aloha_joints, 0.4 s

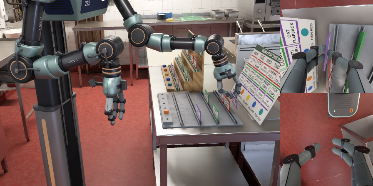R joints -24 2 133 2 -109 -89, 277 -242 169, 0 0 -100, -2 100 0, 26, tips 0 -22 146, 12 21 147, -12 21 147. L joints 27 -9 64 -16 -70 23, 638 189 119, 35 11 -93, -88 -28 -37, 0, tips 0 9 145, 12 -7 146, -12 -8 146. Torso joints 945. Base. Camera 653 -1093 594, -30 89 -35, 95 31 -4
[0.463, -0.153, 1.114, -0.279, -1.228, 0.400, 0.00, 0.000, 0.009, 0.145, 0.012, -0.007, 0.146, -0.012, -0.008, 0.146, -0.420, 0.036, 2.322, 0.039, -1.901, -1.562, 0.21, 0.000, -0.022, 0.146, 0.012, 0.021, 0.147, -0.012, 0.021, 0.147, 0.945, 0.000, 0.000, 0.000]

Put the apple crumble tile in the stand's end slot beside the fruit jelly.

[0.312, -0.045, 1.473, -0.156, -1.448, 0.313, 0.00, 0.000, 0.000, 0.141, 0.012, 0.001, 0.144, -0.012, -0.001, 0.143, -0.420, 0.034, 2.322, 0.037, -1.901, -1.563, 0.20, 0.000, -0.023, 0.146, 0.012, 0.021, 0.146, -0.012, 0.021, 0.146, 0.945, 0.000, 0.000, 0.000]
